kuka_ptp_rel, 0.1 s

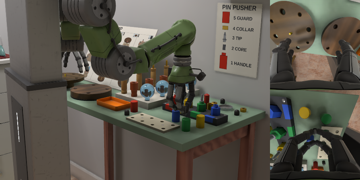R joints -15 -42 58 91 129 135 -53, 340 -129 61, 0 0 -100, -96 -30 0, 3, tips 18 -9 147, 18 11 148, -18 6 145, -18 -6 146. L joints 69 -35 67 81 60 -148 102, 195 494 110, 0 0 -100, 34 -94 0, 126, tips 18 74 147, 18 -74 147, -18 -74 147, -18 74 147. Torso joints 750. Base. Camera -422 -1125 448, 49 84 -25, 86 -50 0

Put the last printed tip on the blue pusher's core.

R: PTP_REL {A1 1.42, A2 3.56, A3 1.36, A4 -4.17, A5 -1.04, A6 1.43, A7 -2.46}
R: GRIP(0.0)
